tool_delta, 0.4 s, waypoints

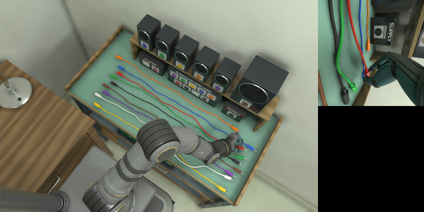R 328 1029 245, 65 72 -25, 41 -5 91, 2, tips 12 28 104, 14 49 105, 5 37 53. Base. Camera 1062, 0 92 38, 100 0 0

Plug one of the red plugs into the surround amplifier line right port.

R538479407473503472498t501510497i501489496m500501500 B500500500
